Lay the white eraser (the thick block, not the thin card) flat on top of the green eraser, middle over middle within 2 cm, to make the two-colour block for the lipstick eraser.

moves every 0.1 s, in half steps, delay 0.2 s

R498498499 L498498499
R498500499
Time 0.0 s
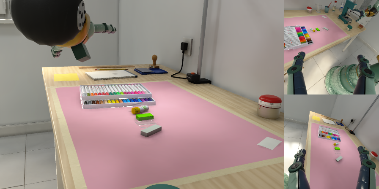C516 R479508358499526597590459511083t500451596i500549597e478434315 L395493436579549464469481407084t500550596i500451597e315499419

R498508506498498501500
R499522516492496506500
R502538528486496511500
R505550539481496513500
R509558548479498515500
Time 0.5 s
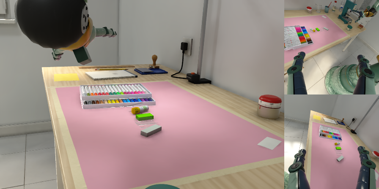C516 R479510360497528596591461514083t500450596i500549597e479435315 L395493436579549464469481407084t500550596i500451597e315499419

R514562558475500515500
R520560565472504517500
R528556569470512516500
R535548571470520516500
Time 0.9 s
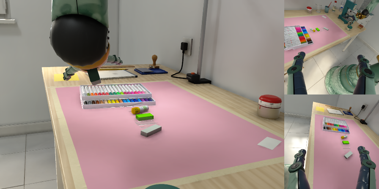C516 R481523370492542590594474520083t500450596i500549597e482444315 L395493436579549464469481407084t500550596i500451597e315499419

R543538567470528518500
R547526558470534518500
R549516546471538521500
R549508533475542522500
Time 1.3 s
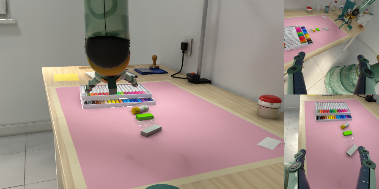C516 R489534385497560580599490511083t500450596i500549597e484457314 L395493436579549464469481407084t500550596i500451597e315499419

R546502520479542523500
R541498508481540522500e494546498
R531496501484534520500e492544498
R523498492487528517500e493532496
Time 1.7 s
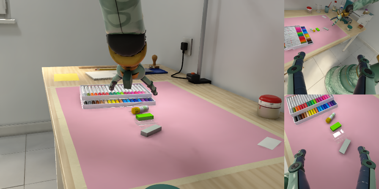C516 R500537393508574567598506482083t500450596i500549597e484468315 L395493436579549464469481407084t500550596i500451597e315499419

R516494496493520510500e496524501
R507498496496512505500
R501498496498504501500
hold
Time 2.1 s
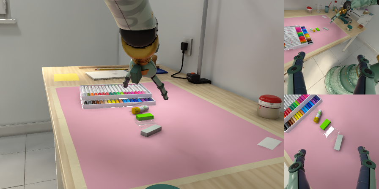C516 R505537393511581557591516461083t500450596i500549597e483474314 L395493436579549464469481407084t500550596i500451597e315499419

R498496499
hold
R498498499t500505500i500493500
R499502502501504498500t500512500i500488500
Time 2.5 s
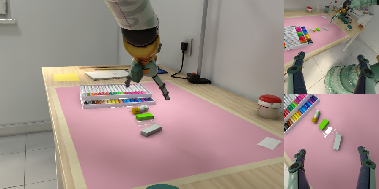C516 R506537393511582556590516459083t500450596i500549597e483475314 L395493436579549464469481407084t500550596i500451597e315499419

R502506507502506494500t500512500i500489500
R505512512502510492500t500510499i500490499
R505516512503512490500t500507500i500489500
R503520511503512488500t500505500i500489500
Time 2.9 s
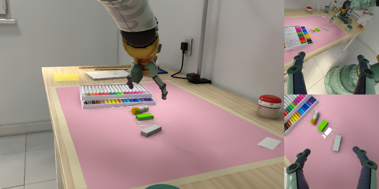C516 R506537394514582556589514457067t500460597i500539597e482477314 L395493436579549464469481407084t500550596i500451597e315499419

R502522509503512488500t500505500i500488500
R500524506503514490500t500505500i500490500
R501524504505514491500t500506500i500495500
R501524504505512489500t500507500i500497500
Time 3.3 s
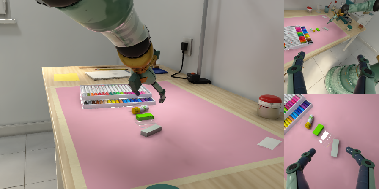C516 R508542397525579556586509449048t500468597i500527597e480486316 L395493436579549464469481407084t500550596i500451597e315499419

R499524504503512488500t500508500
R499526504503514490500t500507499i500484496
R499526502503514490500t500503500i500499500
R499524502503512490500t500501500
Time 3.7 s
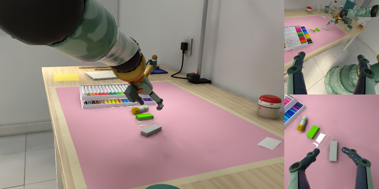C516 R508547398536575555581504442035t500476597i500522597e475495316 L395493436579549464469481407084t500550596i500451597e315499419

R498526501502510492500
R498530501
R500530500501502498500e492516514
R500528500 L499500498
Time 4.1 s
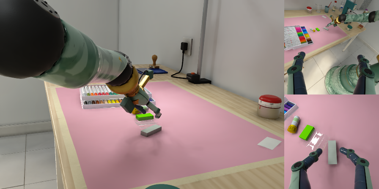C516 R509553399545571553576501435029t500479596i500519597e470504318 L395493436579549464469481407084t500550596i500451597e315499419

R498526499
R496522499
R499516498
R501512498
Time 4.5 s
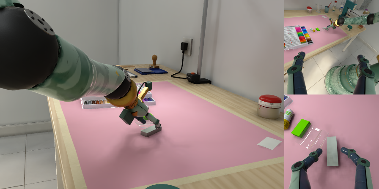C516 R509560399546571553575500434030t500479596i500520597e467507321 L395493436579549464469481407084t500550596i500451597e315499419

R500506500
hold
hold
hold
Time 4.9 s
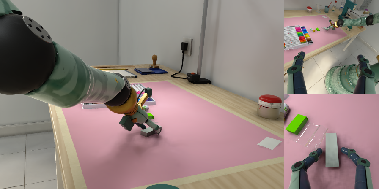C516 R509563399546571553575500434030t500479596i500520597e466509322 L395493436579549464469481407084t500550596i500451597e315499419

hold
R499498498
R497498497
hold
R499498498
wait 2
Rt500505500i500495500
hold
